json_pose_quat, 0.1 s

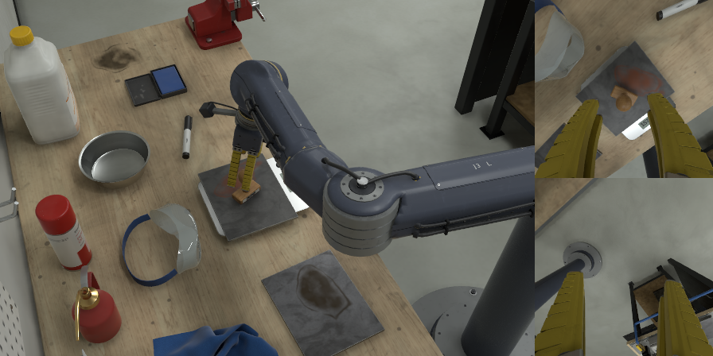R 374 -550 227, 0 0 -100, 0 -100 0, 110. L 688 211 112, 17 1 -99, 7 -100 0, 74. Camera 383 996 1053, 20 -62 -76, -96 -28 -2
{"right": {"position": [0.374, -0.550, 0.227], "rotation": [0.000, 1.000, -0.001, 0.001], "gripper": 0.110}, "left": {"position": [0.688, 0.211, 0.112], "rotation": [0.001, -0.996, -0.034, -0.085], "gripper": 0.074}}

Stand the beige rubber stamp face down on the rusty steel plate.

{"left": {"position": [0.686, 0.211, 0.156], "rotation": [0.000, -0.996, -0.035, -0.086], "gripper": 0.080}}
